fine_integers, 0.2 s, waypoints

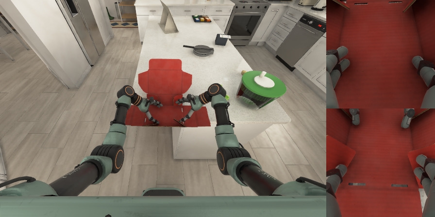R 565 -104 44, 2 70 -71, 100 4 7, 116, tips 0 -67 146, 12 66 146, -12 66 147. L 565 29 21, -2 -70 -72, -99 9 -6, 107, tips 0 63 145, 12 -61 147, -12 -61 146. Base. Head 0 52. Camera 126 0 631, 62 0 -79, 0 -100 0
56499,-10421,4412,-17135,-18438,-7820,11573,0,-6684,14589,1152,6609,14647,-1151,6589,14661,56480,2909,2125,16670,-18795,7399,10705,0,6275,14517,1152,-6140,14657,-1151,-6139,14644,0,0,0,-14,9059

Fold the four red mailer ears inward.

56500,-6952,3394,-17202,-18430,-7720,11508,0,-6537,14571,1152,6613,14649,-1152,6625,14653,56450,2836,1148,16744,-18772,7397,9200,0,5678,14669,1152,-6145,14608,-1151,-5862,14739,3,2,2,-14,9059
